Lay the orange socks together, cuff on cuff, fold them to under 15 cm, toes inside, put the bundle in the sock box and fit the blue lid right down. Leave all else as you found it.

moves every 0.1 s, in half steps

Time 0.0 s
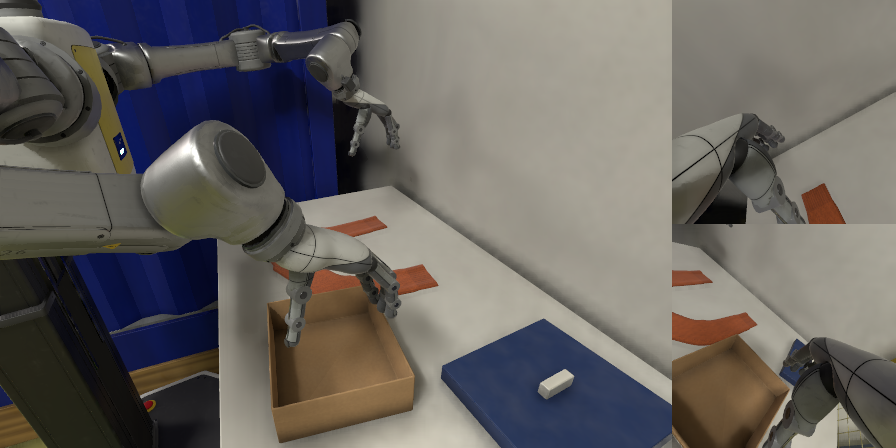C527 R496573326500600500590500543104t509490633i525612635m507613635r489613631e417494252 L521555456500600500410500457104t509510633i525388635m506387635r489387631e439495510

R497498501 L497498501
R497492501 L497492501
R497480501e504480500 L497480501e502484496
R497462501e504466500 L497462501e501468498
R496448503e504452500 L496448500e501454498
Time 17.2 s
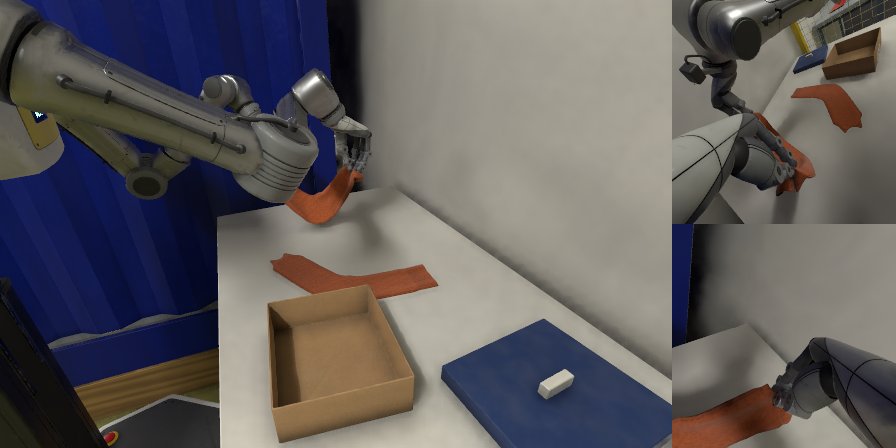C527 R508568468501600500585499553000t517542634i525554636m509555636r489552632e475533366 L453568474500600500409500542000t518452634i527443636m503448635r489450631e362569472

R489458499t505537481 L506458496t504467482e522478529
Rt505537481 Lt504467482e506490514
Rt505537481 Lt504467482
Rt505537481 Lt504467482
Rt505537481 Lt504468482
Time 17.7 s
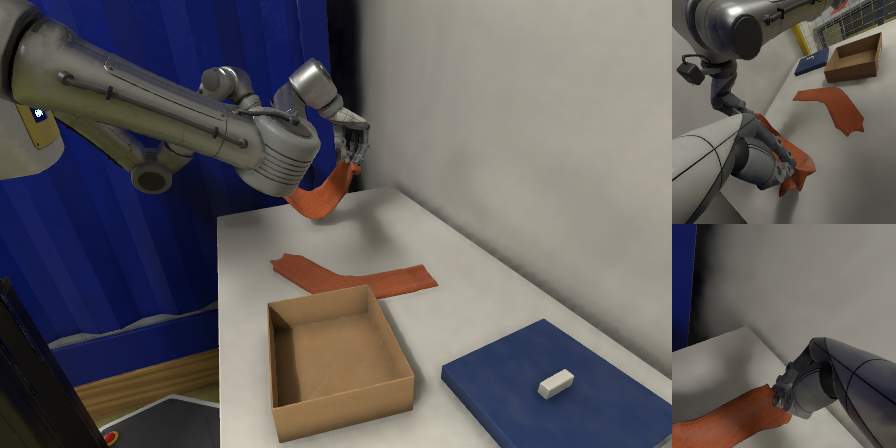C527 R507565468500600500585500553000t517542634i525554636m509555636r489552632e476531367 L453565474500600500409500542000t518451633i526442637m503447636r489449631e364566475

Rt505537481 Lt504468482
Rt505537481 L500498496t504468482
Rt505537481 Lt504468482
Rt505537481 L499500497t504468482
Rt505537481 Lt504468482
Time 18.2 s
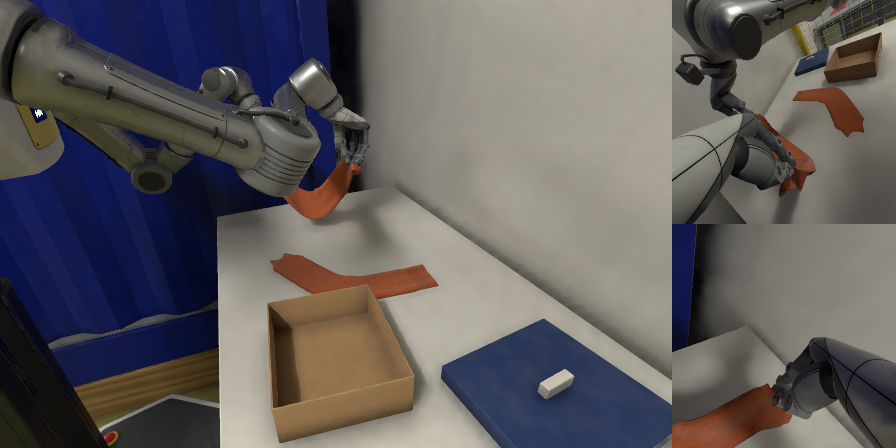C527 R507565468500600500585500553000t517542634i525554636m509555636r489552632e476531367 L453565474500600500409500542000t518451633i526442637m503447636r489449631e364566475

Rt505537481 Lt504468482
Rt505537481 Lt504468482
Rt505537481 Lt504468482
Rt505537481 Lt504468482
R501498480500502500500t505537481 L502498483t504468482
R506498456t505537481 L504498460500502500500t504468482
R511498427500504500500t505537481 L510496434500504500500t504468482
R514498404500506500500t505537481 L514496413501506498500t504468482
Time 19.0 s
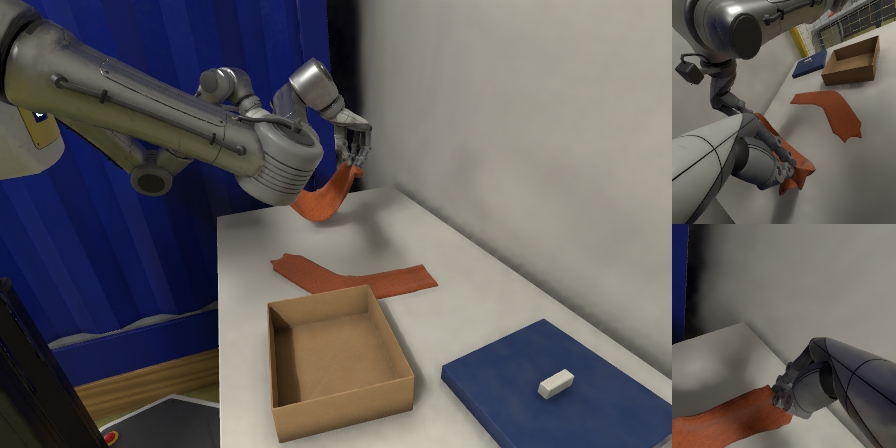C527 R509564460500600500585500552000t517542634i525554636m509555636r489552632e477534360 L454565467500600500410500543000t518451633i526442637m503447636r489449631e366567472

R515498393500506500500t505537481e516516410 L517498402501506498500t504468482e520502481
R516498392500504500500t505537481e513510406 L516498401500506500500t504468482e521496490
R516500392499506502500t505537481e509508406 L517498403t504468482e523490503
R516500392499506502500t505537481 L516498405498504499500t504468482e527490500
R515500393497506501500t505537481 L514498404498506499500t504468482e530486503
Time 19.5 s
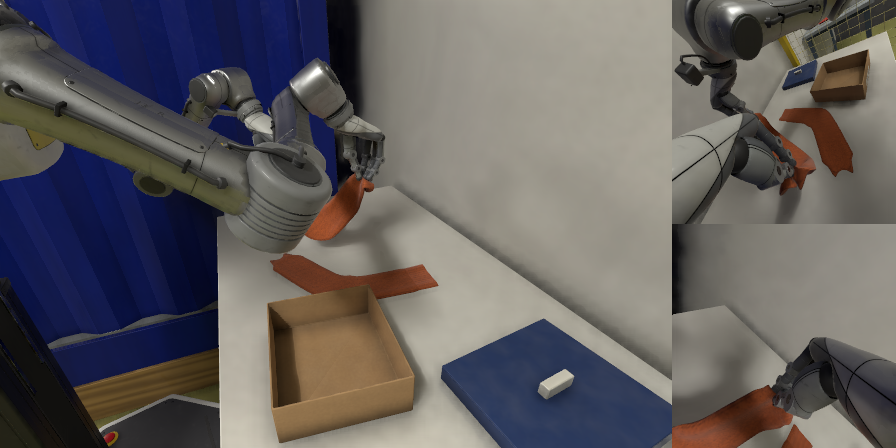C527 R513564432501600501588499547000t517542634i525554636m509555636r489552632e480538334 L460565442500600501412500547000t518451633i526442637m503448636r489449631e372567470

R516498394497506501500t505537481 L515498402498506499500t504468482e535486497
R515498393t505537481 L516500405498506499500t504468482e540480500
R516498392499504502500t505537481 L516498405498506499500t504468482e544476502
R515498393500506500500t505537481 L514496404498506499500t504468482e550466511
R515500393500506500500t505537481 L514498404498506499500t504468482e557462510
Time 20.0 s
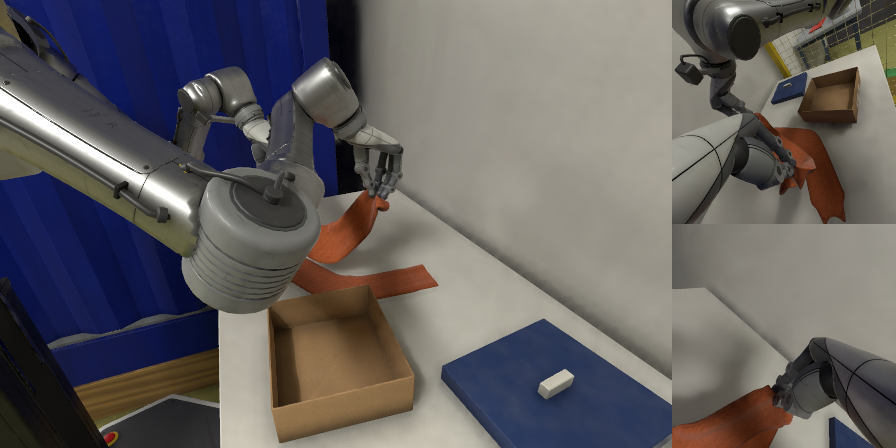C527 R518564404500600501590499543000t517542634i525554636m509555636r489552632e477536308 L465565416500600501414499552000t518451633i526442637m503448636r489449631e383561470

R514500395499506502500t505537481 L514500404498506499500t504468482e561458508
R515500398497506501500t505537481 L515500407498506499500t504468482e564450507
R513520428t505537481 L514520436t504468482e540464504
R511546468500504500500t505537481 L511548474498502499500t504468482
R513564511t505537481 L510564516t504468482
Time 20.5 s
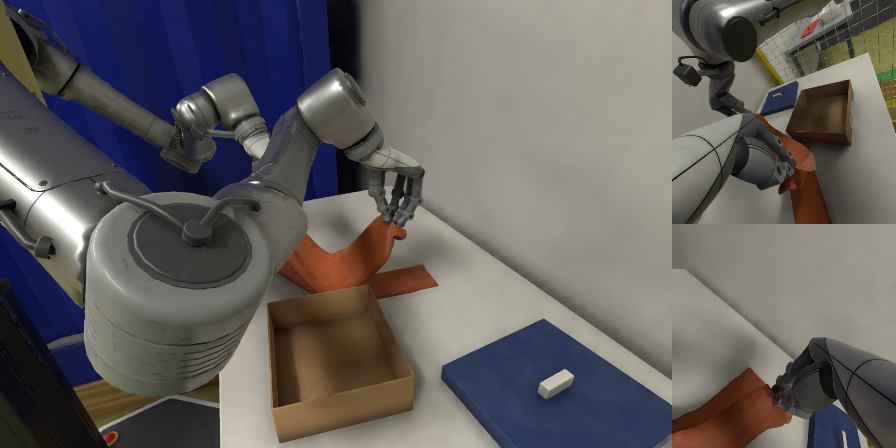C527 R523569382500600500592500539000t517542634i525554636m509555636r489552632e471534289 L469570397499600501417499555000t518451633i526442637m503448636r489449631e394552471

R515566543t505537481 L510566547t504468482
R517564555t505537481 L508566560t504468482
R521564557t505537481 L506566561t504468482
R523566547t505537481 L499566555t504468482
R524566541t505537481 L496566549t504468482
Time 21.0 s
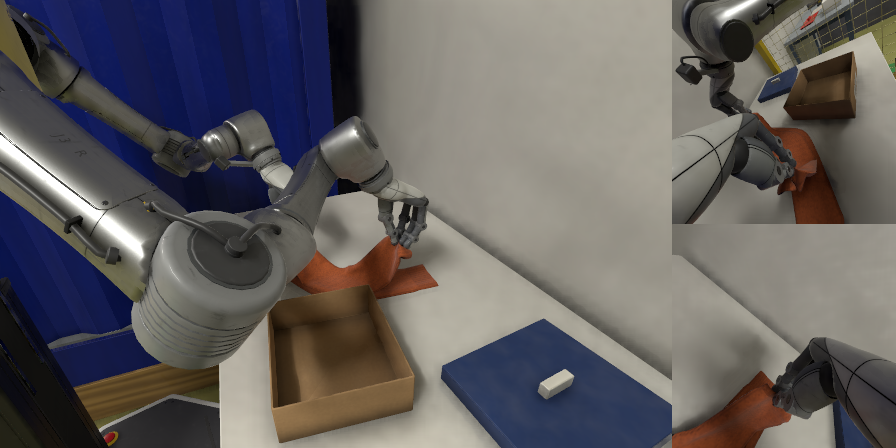C527 R527586393499600500592501539000t517542634i525554636m509555636r489552632e470543303 L471586409500600500417499555000t518451633i526442637m503448636r489449631e384556477

R527566531t505537481 L488568543t504468482
R527566522t505537481 L482566536t504468482
R525560512t505537481 L479562525t504468482
R521552506t505537481 L477554515t504468482
R515542501t505537481 L481544506t504468482
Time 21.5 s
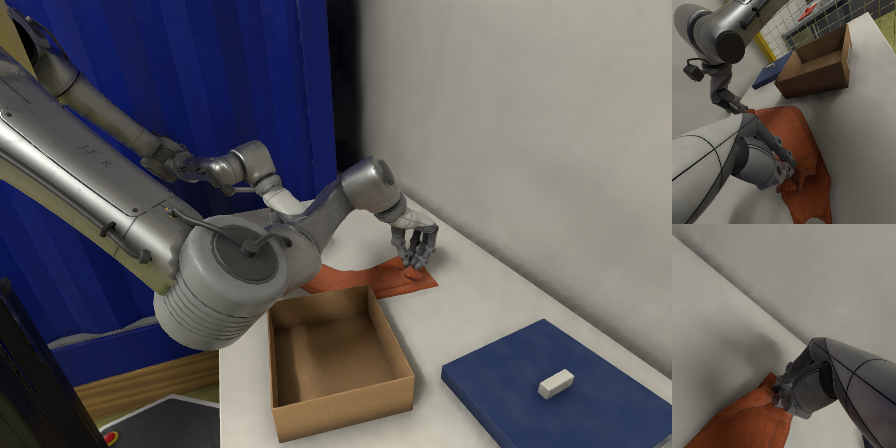C527 R535604399499600500592501539000t517542634i525554636m509555636r489552632e468549312 L467605418500600500417500555000t518451633i526442637m503448636r489449631e373561479

R509536500t505537481e499506515 L487538505t504468482
R506522501t503530486i495483492m497492495r500503500 L491522505t503475487i495519492m502508495r500495501
R506506501t500509495i499501498m498505498r500512501 L493508505t499497496i498501498m502494499r500489501
R505500503t498488500i500518500m499515500r500525502 L492502507t496519501i499486500m502481500r500477500
R505500503t497481500i498523500m499517500r500518500 L490502506t496525501i499483500r500478499
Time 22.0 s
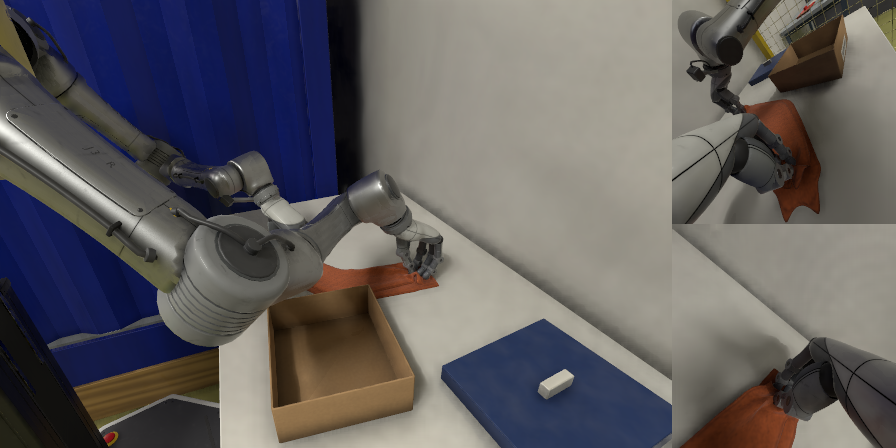C527 R538610399500600500592500539000t517543633i527556635m507558635r489560632e468549314 L466610419500600500417500555000t518451632i527439637m505444635r489442632e370562479

R505498503t496478501i498520500m499516500 L492500507t496526502i498482499m502482500r500486499
R505498503t497484500i499509500r500505498 L493500505t498511500i498485498m502485499r500494500
R506498501t498490500i500501500 L493500505t500502500i498489497m502488499
R504498500 L493500505m501492500
R504498502 L493498505i500498500m500496501
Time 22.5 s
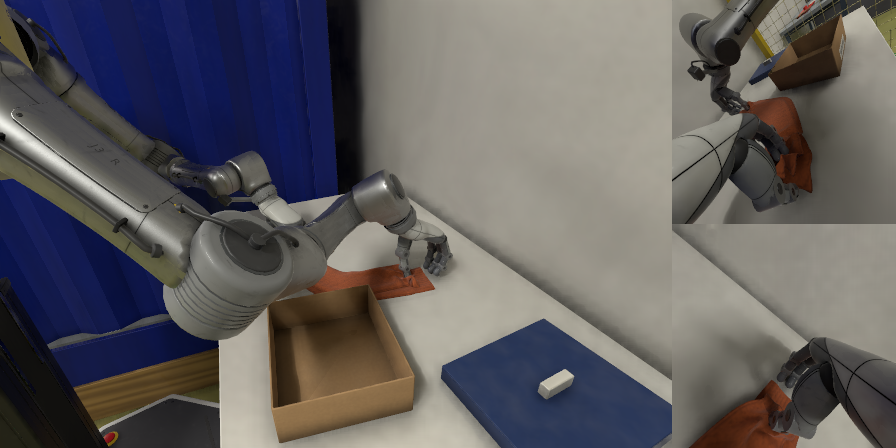C527 R540610400500600500592500539042t513519634i525577635m506577635r489577631e469549315 L464610421500600500417500555043t514476634i524417633m508418634r489423631e368562480

R505498503t500500499 L491498505i500501501m500499501
Rt500502500 L493500505i501503501m499501501
Rt501504500 Li501505501m499503501
R498482499t501505501 L497484501i501505501m499504501
R498462499t501505500 L497462501i500505501m500504501
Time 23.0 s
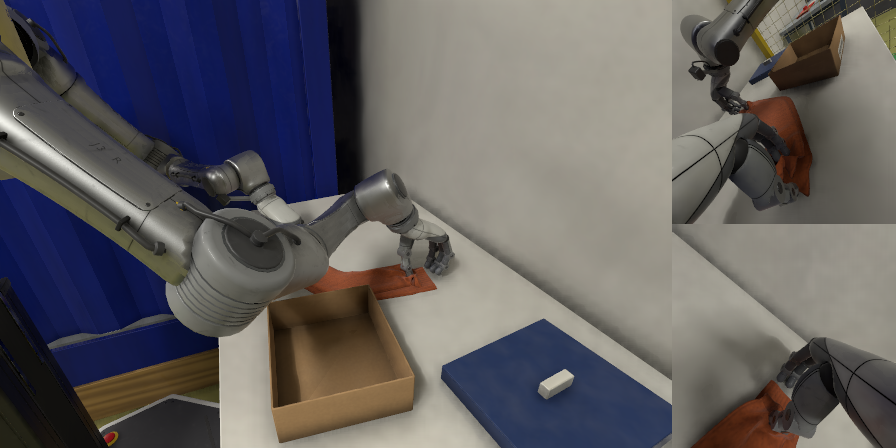C527 R541609400500600500592500539040t514521634i525576635m506577635r489578631e470548316 L463609422500600500417500555040t514476634i525421635m507419635r489423631e367562481

R497448501 L498450499m500504500
R497448501t500502500 L498450499
R498464499 L498464499500502500500
R497484501
L497496501
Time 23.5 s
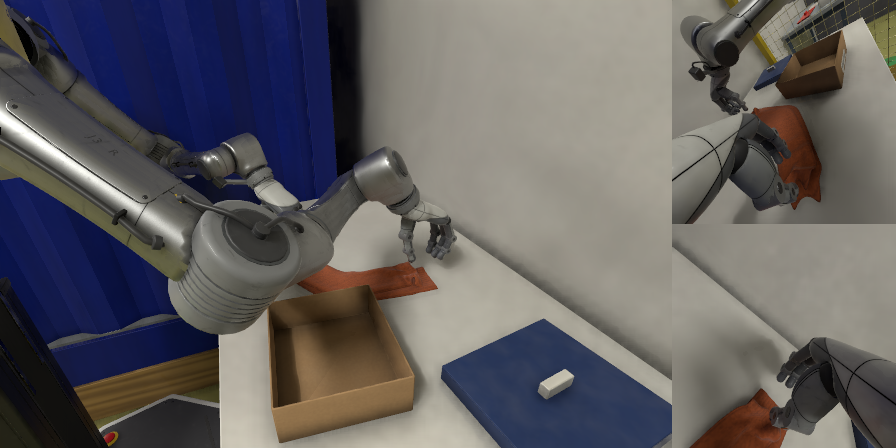C527 R541599400500600500592500539036t514524634i525576635m506577635r489578631e472545314 L463600422500600500417500556036t514476634i524424635m507423636r489423631e370559484

hold
hold
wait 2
R496496503 L496498503
hold
hold
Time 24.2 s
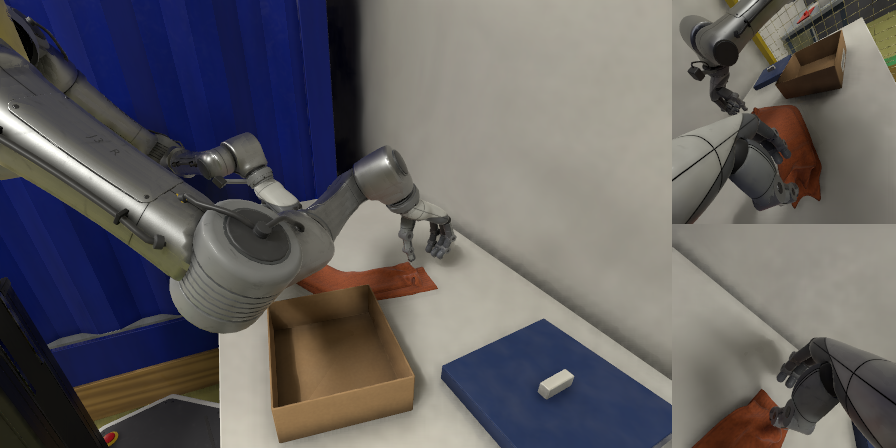C527 R541599400500600500592500539036t514525634i525576635m506577635r489578631e472545314 L463600422500600500417500556036t514476634i524424635m507423636r489423631e370559484

hold
R504520497 L497500501
R509540495
R506542496
R504528497
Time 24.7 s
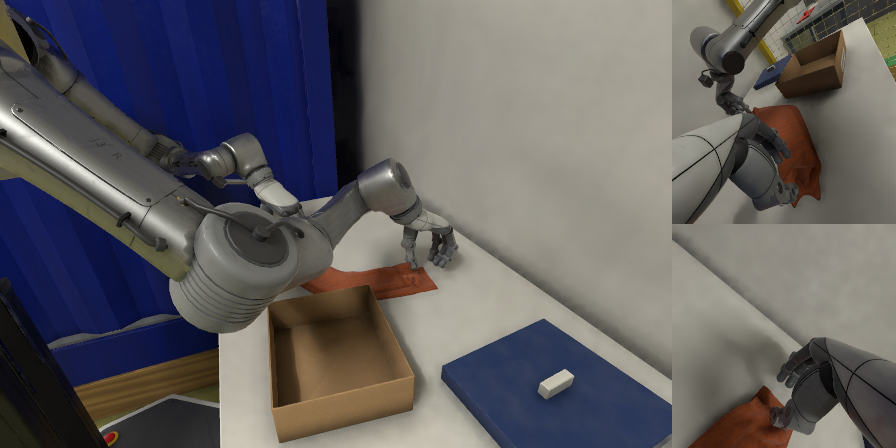C527 R543606400500600500592500539036t514525634i525576635m506577635r489578631e471547316 L463600422500600500417500556036t514476634i524424635m507423636r489423631e369559484

R501520498
R503514499
R509508500
R517500502
R520498501e515488514
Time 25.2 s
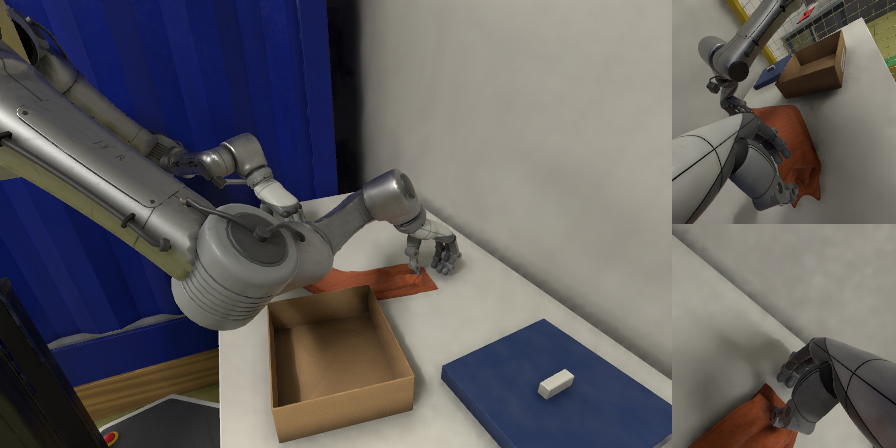C527 R545610400500600500592500539036t514525634i525576635m506577635r489578631e470548318 L463600422500600500417500556036t514476634i524424635m507423636r489423631e369559484

R520496501
R521496499
R518494500
R511488501
R506476501
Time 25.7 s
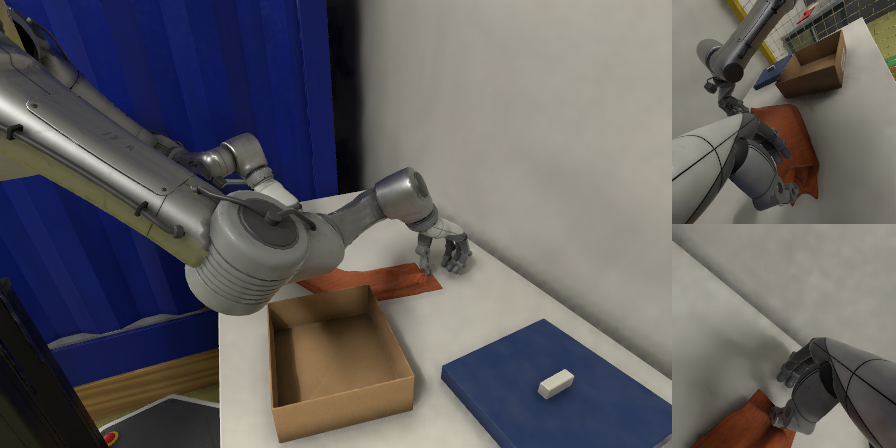C527 R550609400500600500592500539036t514524634i525576635m506577635r489578631e473545320 L463600422500600500417500556036t514476634i524424635m507423636r489423631e370559484

R496466500
R487456500
R479450498
R477450497
R482468500
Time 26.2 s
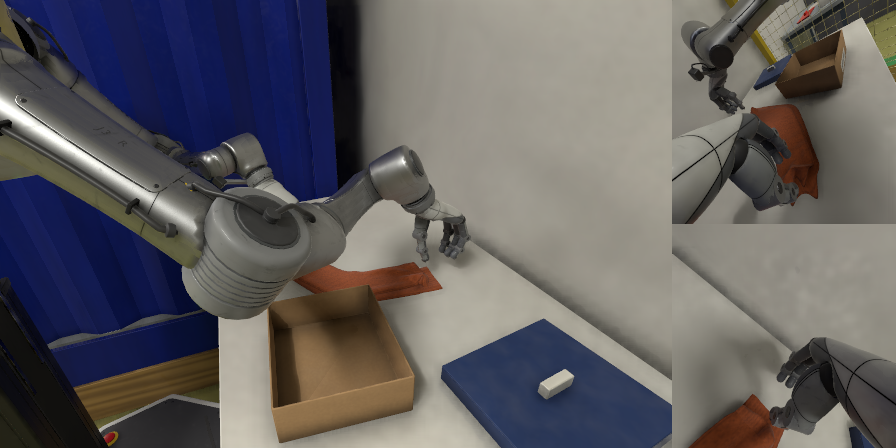C527 R548598400500600501592499539036t514524634i525576635m506577635r489578631e474543315 L463600422500600500417500556036t514476634i524424635m507423636r489423631e369559484

hold
R497496501
hold
R499492497 L501498498
R503472486 L514506485
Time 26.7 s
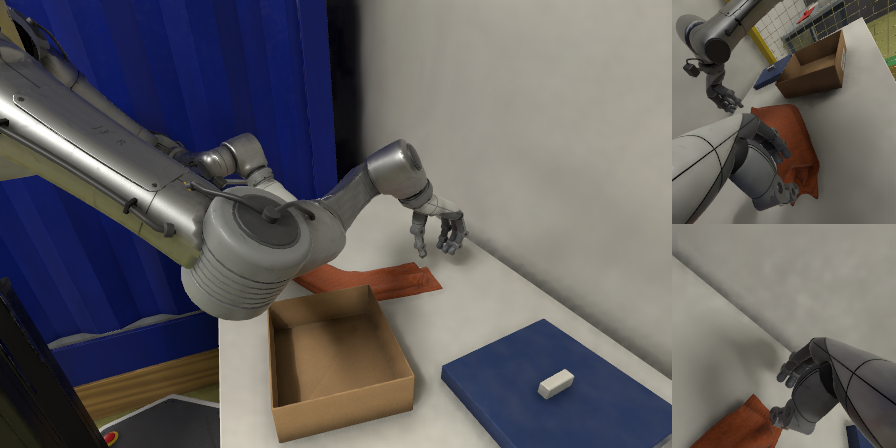C527 R547596400500600500592500539036t514524634i525576635m506577635r489578631e475542315 L463600422500600500417500556036t514476634i524424635m507423636r489423631e370559484

R506450470 L529516472500504500500
R514442449 L538522463
R522446428t500501500i500498500m500499500r500499500e511458445 L538522463500504500500
R526460415t500502500i500499500m500500501r500498500 L527524473
R529472410500502500500t501509498i499495499m500498500 L513526487499502497500
